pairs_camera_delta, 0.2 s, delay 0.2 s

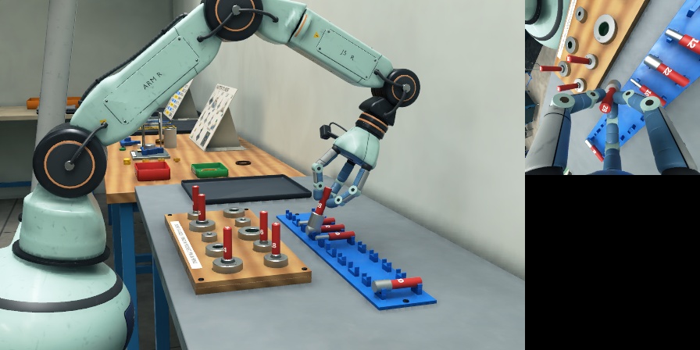R 125 47 1163, -52 86 2, 81 48 33, 10, tips 0 -19 145, 8 5 145, -9 5 145. Base. Camera 380, 0 -98 -20

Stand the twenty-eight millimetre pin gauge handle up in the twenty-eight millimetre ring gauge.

position x=-96 y=-9 z=+27 rotation rx=+5.2 ry=+3.3 rz=-16.2 grip=-10 thumb thumb_x=+0 thumb_y=+5 thumb_z=-2 index index_x=-5 index_y=-4 index_z=-3 middle middle_x=+5 middle_y=-4 middle_z=-3 | base forward=+0 left=+0 turn_left=+0.0
